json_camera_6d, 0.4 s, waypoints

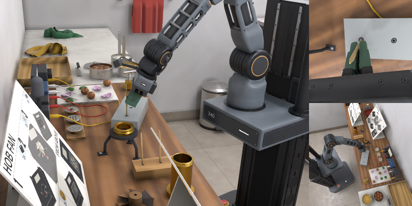R -77 -6 1252, -47 83 32, -3 -37 93, 3. Base. Camera 576, 3 -92 -38
{"arm": {"position": [-0.077, -0.006, 1.252], "rotation": [-0.884, -0.424, -0.200, -0.031, -0.372, 0.928], "gripper": 0.003}, "base": [0.000, 0.000, 0.000]}

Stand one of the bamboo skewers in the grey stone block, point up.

{"arm": {"position": [-0.077, -0.004, 1.253], "rotation": [-0.883, -0.424, -0.200, -0.031, -0.373, 0.927], "gripper": 0.000}, "base": [0.000, 0.000, 0.000]}
